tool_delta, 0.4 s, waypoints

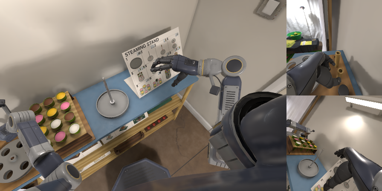R 87 421 363, -55 82 17, -78 -57 25, 96, tips 15 -12 123, 21 106 124, 4 106 125, -13 107 122, -28 104 102. L -655 647 229, -41 79 45, 74 0 68, 28, tips 15 -17 125, 15 -77 126, 6 -43 74, -10 -40 66, -21 -39 59. Base. Camera 734, 0 84 54, 100 0 0

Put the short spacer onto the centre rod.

R500499500500500501500 L499502500500500500499t500500499i500500499m500500501r500500499l499500500 B500500500
